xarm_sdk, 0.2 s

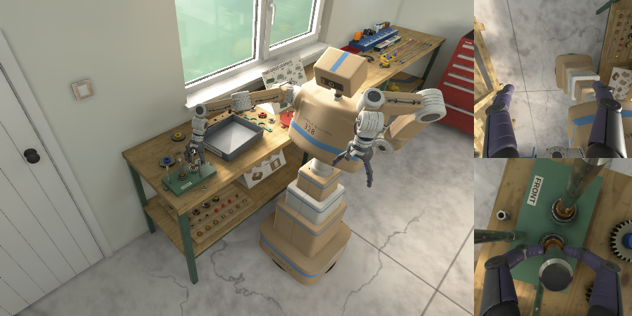R 569 -441 63, 36 9 -93, 26 -97 0, 28, tips 0 -22 130, 0 22 130. L 329 282 366, 0 0 -100, 0 -100 0, 126, tips 0 75 146, 0 -74 147. Base. Camera 1191 579 1151, -51 -55 -66, -74 68 0
right.set_servo_cartesian([569.2, -440.8, 63.3, 179.7, -22.1, 15.1])
right.set_gripper_position(188)
right.move_thumb(0.0, -22.3, 129.8)
right.move_index(0.0, 22.2, 129.8)
left.set_servo_cartesian([329.1, 281.6, 366.2, 180.0, 0.1, 0.0])
left.set_gripper_position(850)
left.move_thumb(0.0, 74.6, 146.0)
left.move_index(0.0, -74.1, 146.5)
base.move(0.0, 0.0, 0.0)

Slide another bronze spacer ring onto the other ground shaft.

right.set_servo_cartesian([568.8, -441.0, 45.6, 179.6, -22.1, 15.1])
right.set_gripper_position(84)
right.move_thumb(0.0, -19.5, 128.7)
right.move_index(0.0, 18.1, 128.6)
left.set_servo_cartesian([329.1, 281.8, 366.2, 180.0, 0.2, 0.0])
base.move(-0.2, -0.1, 0.0)
